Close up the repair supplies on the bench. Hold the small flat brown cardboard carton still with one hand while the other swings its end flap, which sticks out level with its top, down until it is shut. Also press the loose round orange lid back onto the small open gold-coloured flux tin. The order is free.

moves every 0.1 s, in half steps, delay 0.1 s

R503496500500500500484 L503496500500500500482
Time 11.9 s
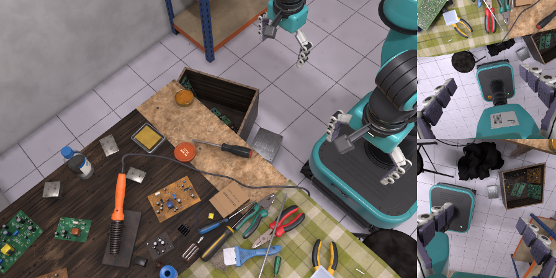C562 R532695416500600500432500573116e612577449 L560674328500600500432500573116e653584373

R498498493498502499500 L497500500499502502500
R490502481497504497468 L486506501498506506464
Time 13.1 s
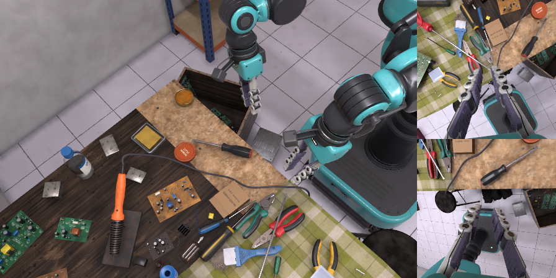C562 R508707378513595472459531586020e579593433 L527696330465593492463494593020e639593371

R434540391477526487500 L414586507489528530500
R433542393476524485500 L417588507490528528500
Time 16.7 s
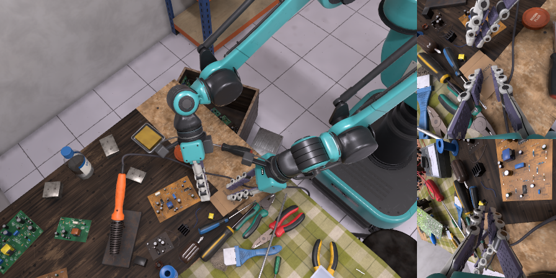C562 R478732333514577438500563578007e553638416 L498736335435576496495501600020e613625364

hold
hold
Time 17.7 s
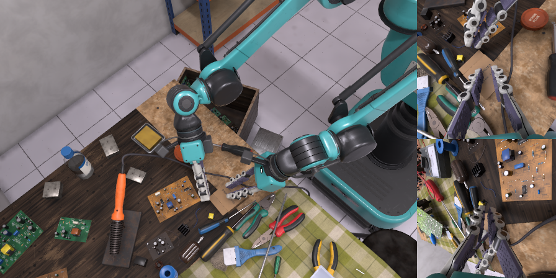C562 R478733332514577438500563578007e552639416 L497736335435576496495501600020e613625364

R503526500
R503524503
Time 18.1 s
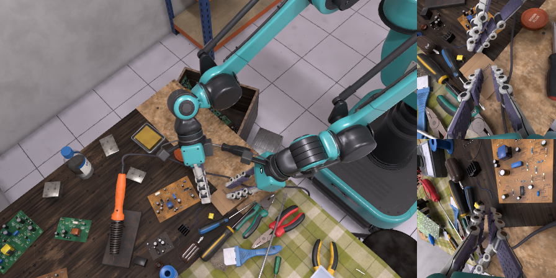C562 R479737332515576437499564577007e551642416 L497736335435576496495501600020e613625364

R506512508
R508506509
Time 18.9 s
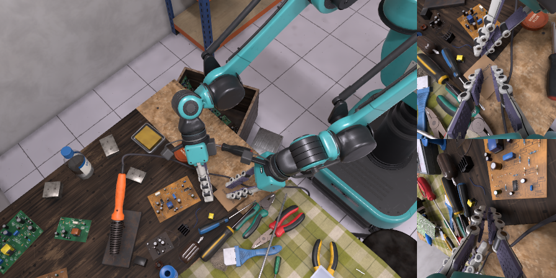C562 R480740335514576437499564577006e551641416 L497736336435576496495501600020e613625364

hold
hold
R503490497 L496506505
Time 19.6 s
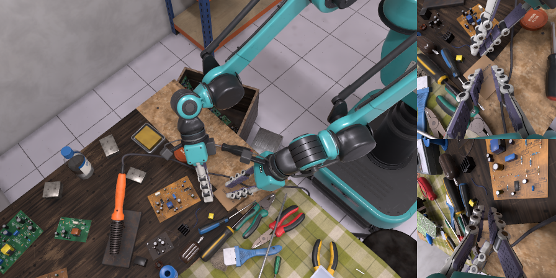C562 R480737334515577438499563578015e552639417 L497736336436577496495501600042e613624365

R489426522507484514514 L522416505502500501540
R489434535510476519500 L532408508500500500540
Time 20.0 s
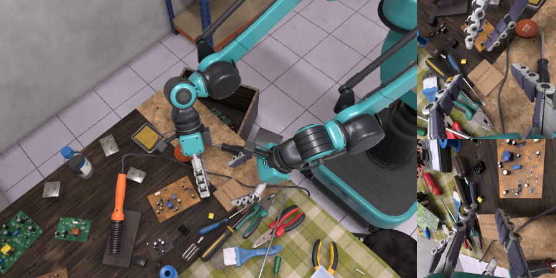C562 R478726338515581443486559580040e554631418 L500723337436577497495500600115e620612367

R482458547515466526513 L525448505
R482466547515466526500
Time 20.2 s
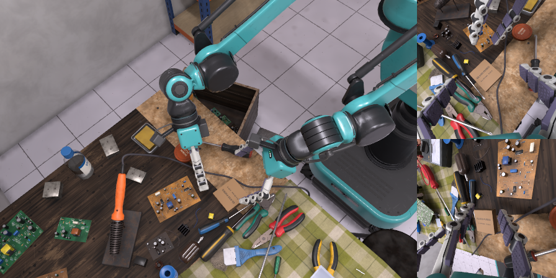C562 R476722342515584448475554580053e555629419 L503717338436577497495500600116e623608368

R482472550517464527513 L507484501
R481480549517466527500
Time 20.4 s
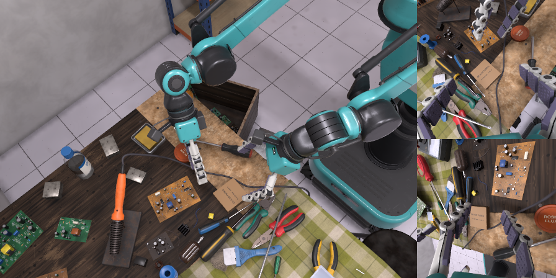C562 R474720346514587453463548579064e555627420 L504715338436577497495500600116e624607368

R481488549515466526511
R482496547515466526500
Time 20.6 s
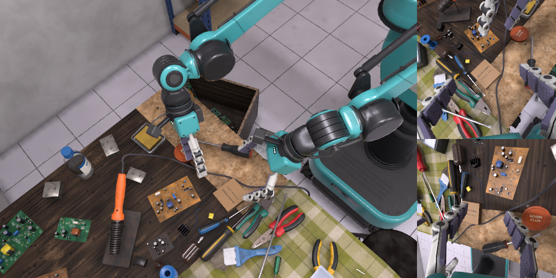C562 R472718351511591460449540576083e556626421 L504715338436577497495500600116e624607368

R482504550515466526500
R482512550517466527500
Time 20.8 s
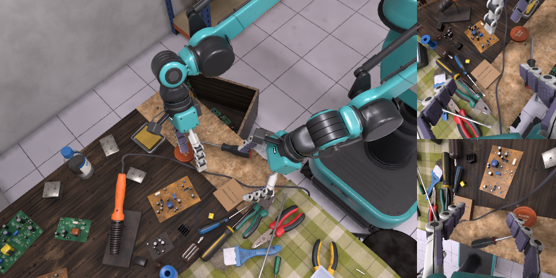C562 R471718354509593463441534573083e556625421 L504715338436577497495500600116e624607368

R482520550517466527500
R481528549518464525500
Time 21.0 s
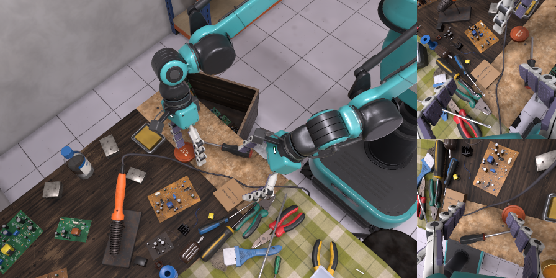C562 R469720359505595468431526568083e556624422 L504715338436577497495500600116e624607368

R481534549518466525500
R482536547517466524500
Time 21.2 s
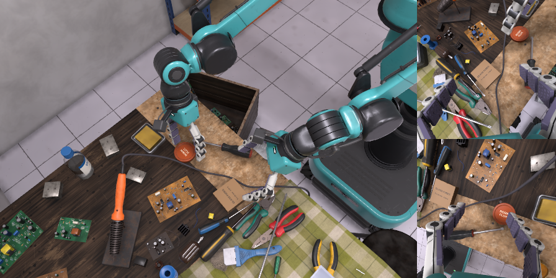C562 R467723363501596473423518561083e556624422 L504715338436577497495500600116e624607368

R484536544515470523500
R489528535512476517500
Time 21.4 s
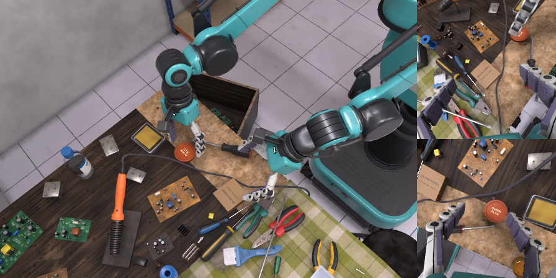C562 R465726367496597478416509554083e556624422 L504715338436577497495500600116e624607368

R492520525509482515500
hold
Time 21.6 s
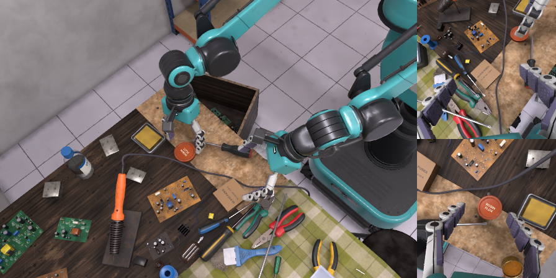C562 R464729370493598480412503548083e556624423 L504715338436577497495500600116e624607368

R501502506
hold
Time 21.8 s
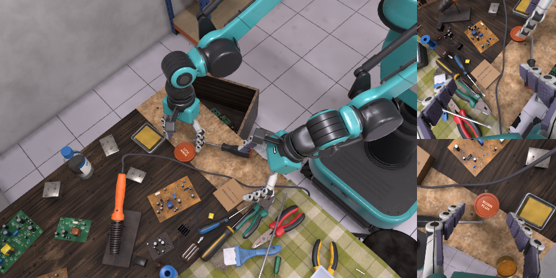C562 R464730371491598481411500545083e556623423 L504715338436577497495500600116e624607368

hold
hold
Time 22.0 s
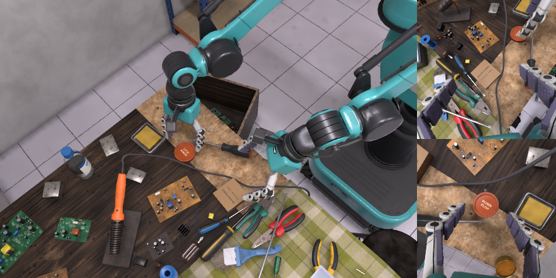C562 R464730371491598482411500545083e556623423 L504715338436577497495500600116e624607368

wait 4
R503504497
R501514496
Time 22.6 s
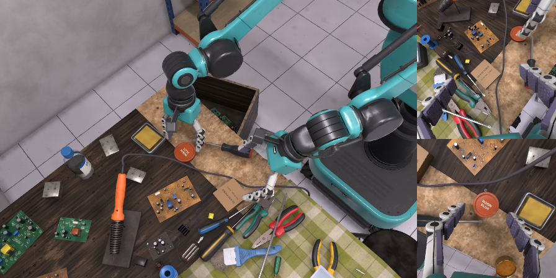C562 R464730371491598482411500545083e556624422 L504715338436577497495500600116e624607368

R499530492
R496542492
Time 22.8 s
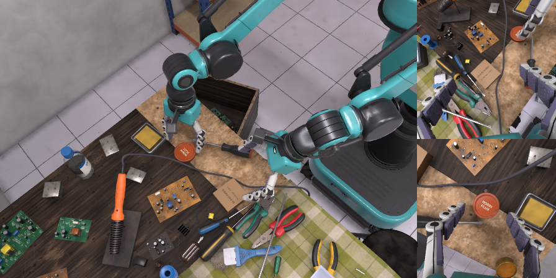C562 R463733370491598482411500545083e555625422 L504715338436577497495500600116e624607368

R496544492
R499536494
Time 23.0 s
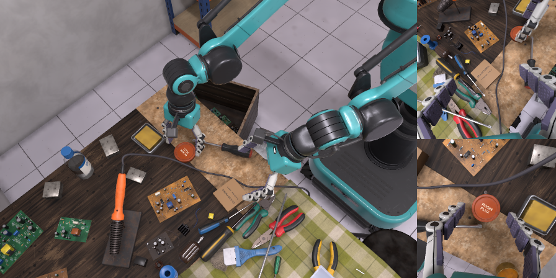C562 R463737369491598482411500545083e554629421 L504715338436577497495500600116e624607368

R501524498
R503516500
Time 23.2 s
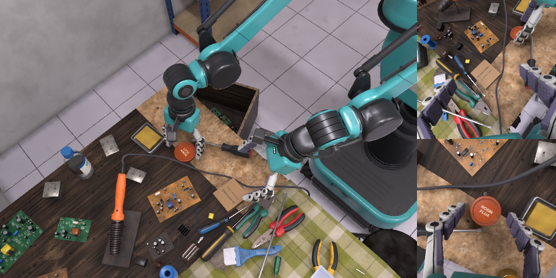C562 R463740369491598482411500545083e553630421 L504715338436577497495500600116e624607368

hold
hold
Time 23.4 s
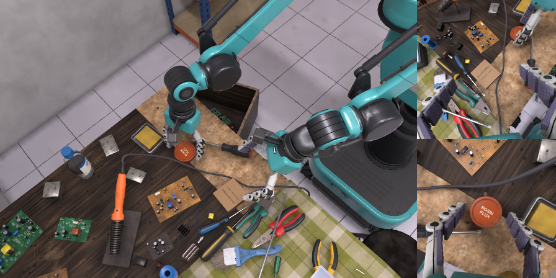C562 R463741369491598482411500545083e553631421 L504715338436577497495500600116e624607368

hold
R503496500500502500467
hold
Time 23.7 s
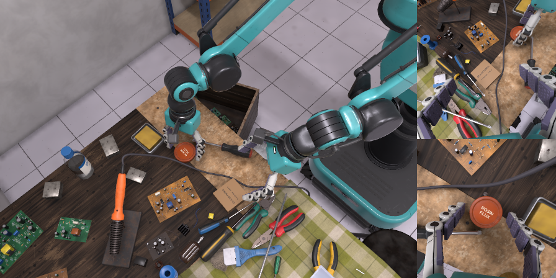C562 R463741369491598482411500545083e553631420 L504715338436577497495500600116e624607368

hold
hold
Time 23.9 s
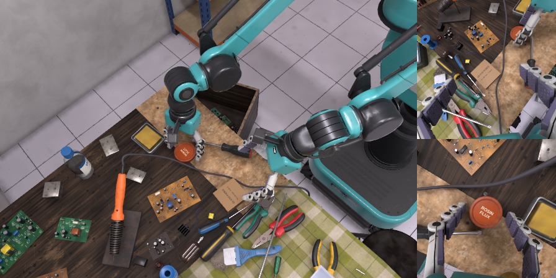C562 R463741369491598482411500546065e553631420 L504715338436577497495500600116e624607368

hold
hold
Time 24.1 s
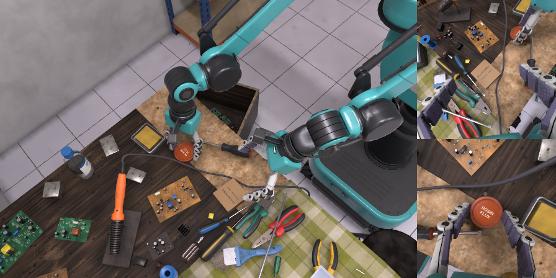C562 R463741369491598482411500546065e553631420 L504715338436577497495500600116e624607368

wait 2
R502484501
R502472501
R501450511
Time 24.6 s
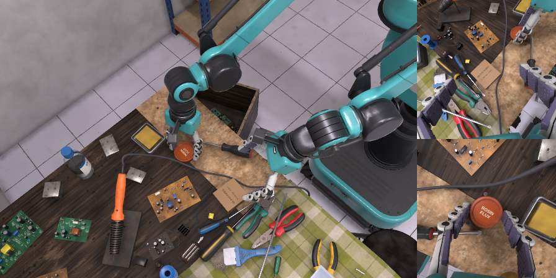C562 R463740369491598482411500546065e553630421 L504715338436577497495500600116e624607368

R501434524
R499430551
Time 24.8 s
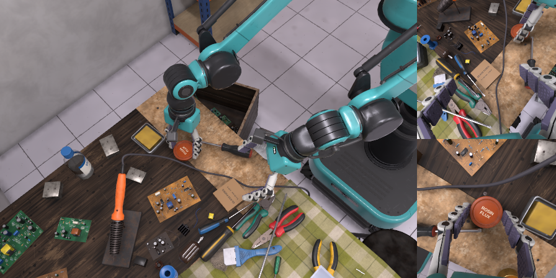C562 R463737370491598482411500546065e554627422 L504715338436577497495500600116e624607368

R499438580
R498458607
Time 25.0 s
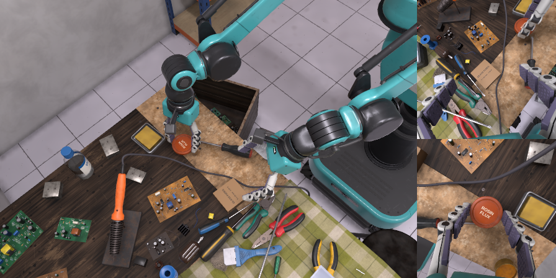C562 R462731374491598482411500546065e556622425 L504715338436577497495500600116e624607368

R496474624500498500500
R496488631
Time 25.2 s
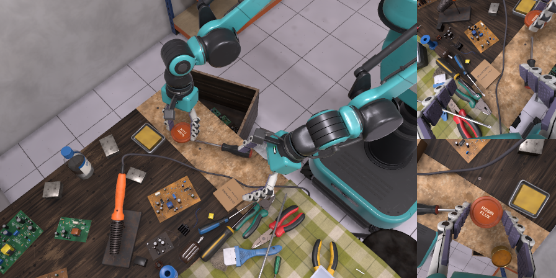C562 R462728384491598481411500546065e556618430 L504715338436577497495500600116e624607368

R496494631
R497500627
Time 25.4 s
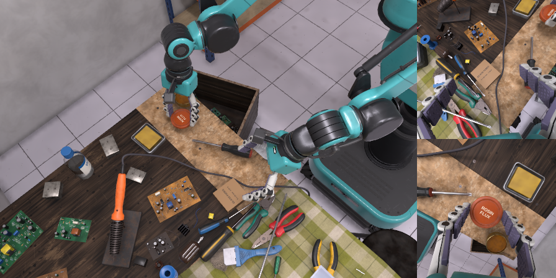C562 R461727395491598481411500545065e556616435 L504715338436577497495500600116e624607368

R497500614
R499502590
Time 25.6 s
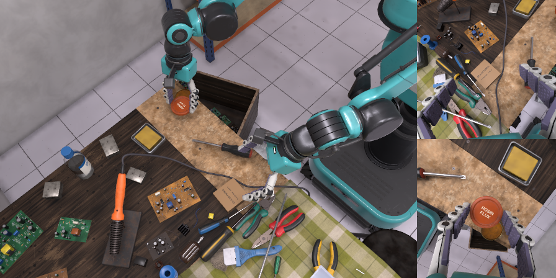C562 R461727406491598481411500545065e556615440 L504715338436577497495500600116e624607368

R500500562
R500498534
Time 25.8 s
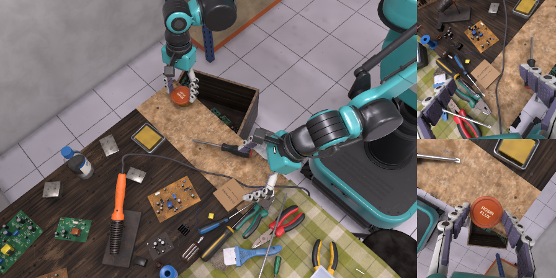C562 R461728413491598481411500545065e555614442 L504715338436577497495500600116e624607368

hold
hold
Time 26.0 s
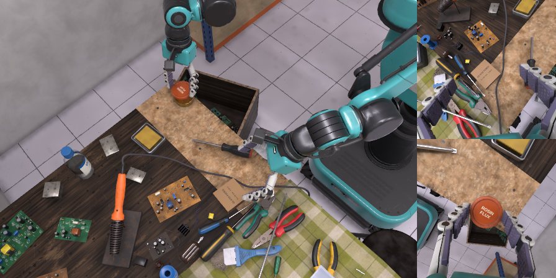C562 R460728416491598481411500545065e555614443 L504715338436577497495500600116e624607368

hold
R503496500
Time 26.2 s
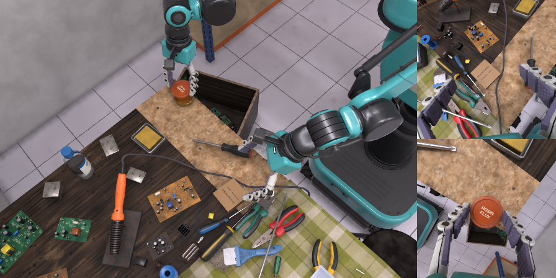C562 R460728416491598482411500545065e555614443 L504715338436577497495500600116e624607368

hold
R503502500
R506516499
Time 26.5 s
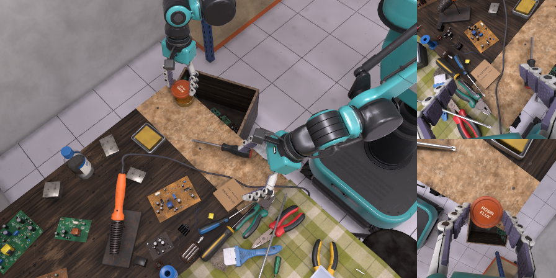C562 R460728416491598482411500545065e555614443 L504715338436577497495500600116e624607368

R506530499
R507538498
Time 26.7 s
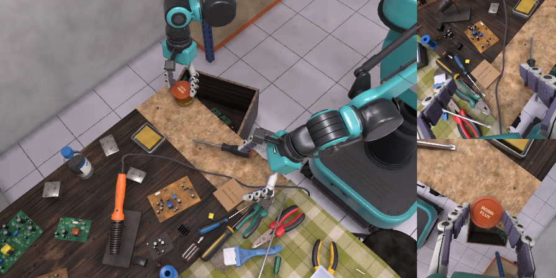C562 R461731416491598482411500545065e554615443 L504715338436577497495500600116e624607368

R504536498
R504530498
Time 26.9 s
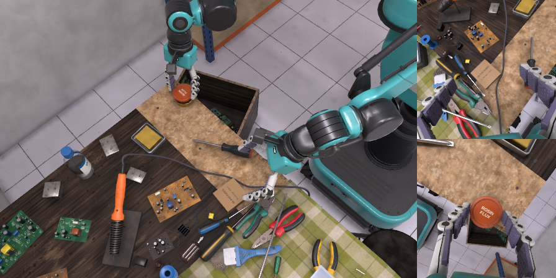C562 R461734416491598481411500545065e553617443 L504715338436577497495500600116e624607368

R503526500
R503524500
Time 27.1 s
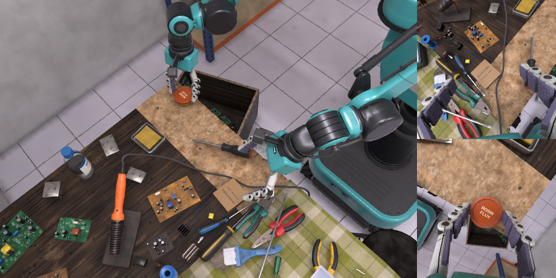C562 R461737416491598482411500545065e552619442 L504715338436577497495500600116e624607368

R503520500
R503518500
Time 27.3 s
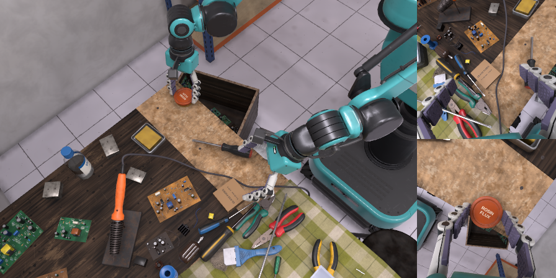C562 R461738416490598481411500545065e552620442 L504715338436577497495500600116e624607368

R503520500
hold
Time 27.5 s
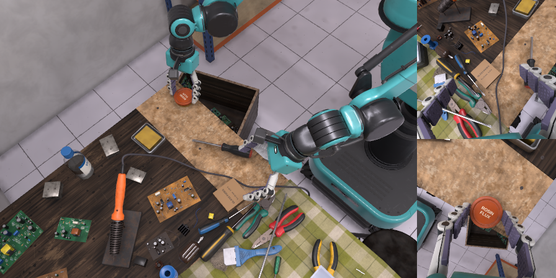C562 R461738416490598481411500545065e552620442 L504715338436576497495500600116e623607368

hold
R502508501
R502498501501500498519
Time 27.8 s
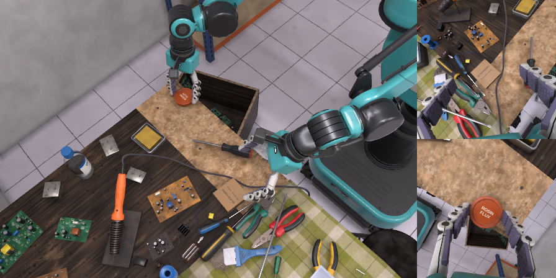C562 R461738416490598481411500545065e552620442 L504715338436577497495500600116e623607368

R503496500
L503496500
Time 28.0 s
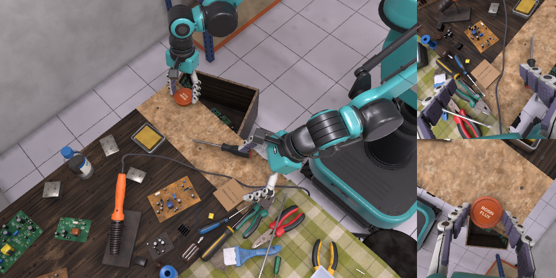C562 R461738416491598481411500545065e552620442 L504715338436577497495500600116e623607368

R503496500
hold
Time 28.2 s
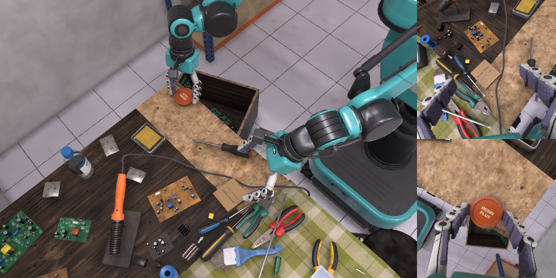C562 R461738416491598482411500545084e552620442 L504715338436577497495500600116e624607368

hold
R503492500
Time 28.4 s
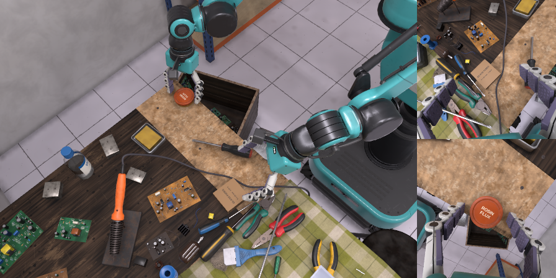C562 R461738416491598482411500545084e552619442 L504715338436577497495500600116e624607368

R502486501
R503474500500500500513
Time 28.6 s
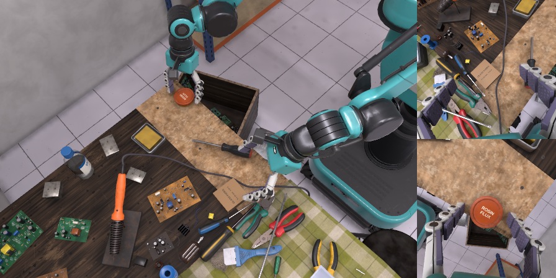C562 R461738416491598482411500545084e552619442 L504715338436577497495500600116e624607368

R507454501
R512436502500500500528
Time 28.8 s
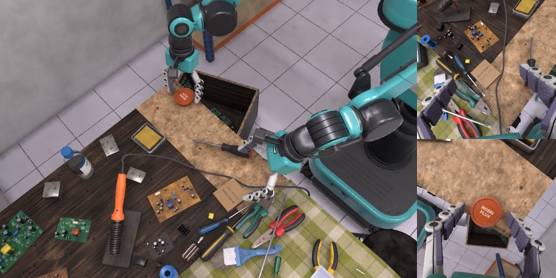C562 R461736416491598482411500545090e553617443 L504715338436577497495500600116e624607368

R526420506
R539412509500500500506
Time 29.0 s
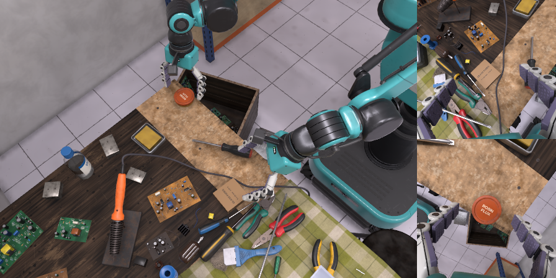C562 R462731416491598482411500545113e556613443 L504715338436577497495500600116e624607368

R551412511
R555420512
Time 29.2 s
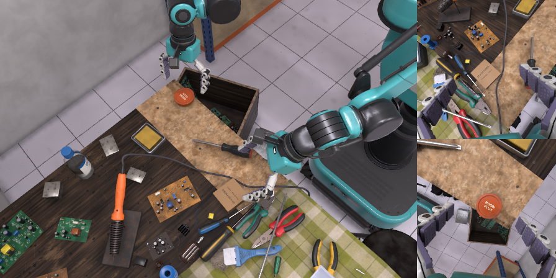C562 R465723417491598482411500545115e561607444 L504715338436577497495500600116e624607368

R546436510
R535456508
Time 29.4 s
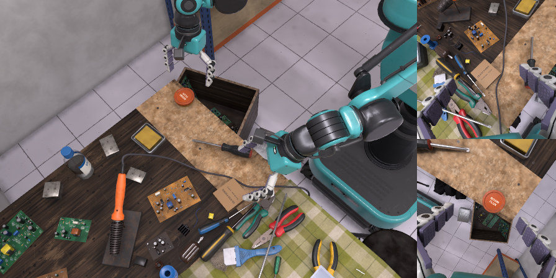C562 R470717418491598482411500546115e565602445 L504715338436577497495500600116e624607368

R520474504
hold
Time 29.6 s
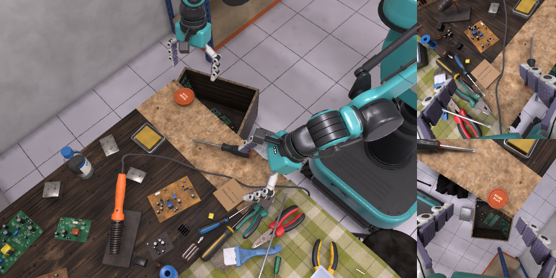C562 R472713418491598482411500546115e567599445 L504715338436577497495500600116e624607368

hold
hold
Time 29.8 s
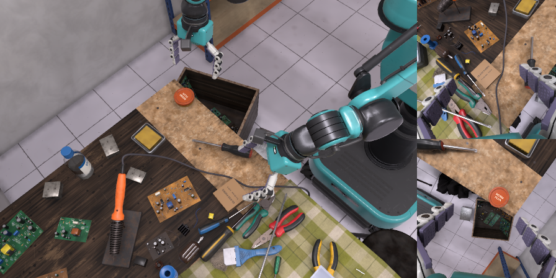C562 R473713418491598482411500545115e568599445 L504715338436577497495500600116e624607368

hold
hold
